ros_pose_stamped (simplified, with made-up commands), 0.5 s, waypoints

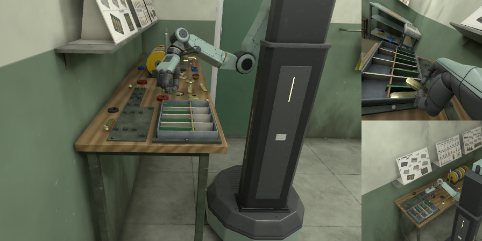R -180 511 71, -16 -4 -99, -86 49 12, 7, tips 22 36 129, 25 71 132, 8 54 76, -14 52 67. Base. Camera -1164 485 407, 90 -2 -43, -1 -100 2
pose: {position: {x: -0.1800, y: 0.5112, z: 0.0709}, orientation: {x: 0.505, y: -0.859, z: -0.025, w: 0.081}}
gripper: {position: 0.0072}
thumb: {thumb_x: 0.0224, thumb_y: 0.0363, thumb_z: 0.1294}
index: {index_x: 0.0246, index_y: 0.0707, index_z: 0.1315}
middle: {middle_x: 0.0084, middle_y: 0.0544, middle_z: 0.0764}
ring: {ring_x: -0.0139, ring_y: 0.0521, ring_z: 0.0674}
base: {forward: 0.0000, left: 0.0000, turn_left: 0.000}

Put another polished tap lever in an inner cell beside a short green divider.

pose: {position: {x: -0.2536, y: 0.4908, z: 0.0545}, orientation: {x: 0.687, y: -0.726, z: -0.026, w: 0.034}}
gripper: {position: 0.0000}
thumb: {thumb_x: 0.0234, thumb_y: 0.0502, thumb_z: 0.1225}
index: {index_x: 0.0269, index_y: 0.0568, index_z: 0.1235}
middle: {middle_x: 0.0084, middle_y: 0.0544, middle_z: 0.0763}
base: {forward: 0.0001, left: 0.0000, turn_left: 0.000}
